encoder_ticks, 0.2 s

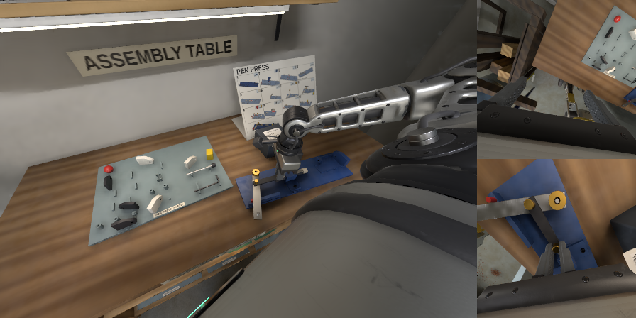R joints 43 92 -70 131 -107 69 -14, 271 -357 908, 0 0 -100, 82 -57 0, 12. L joints -26 134 36 81 128 -97 17, 437 362 1250, 0 0 -100, 0 -100 0, 110. Torso joints 472. Base. Head -38 48. Camera 102 -49 1344, 53 -41 -74, -62 -79 0
2541,3098,1251,3533,833,2830,1892,12,1747,3570,2461,2965,3501,943,2239,110,472,0,0,2048,1614,2594

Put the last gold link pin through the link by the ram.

2540,3098,1250,3533,832,2828,1893,27,1747,3569,2461,2965,3501,943,2239,110,472,0,0,2048,1615,2594
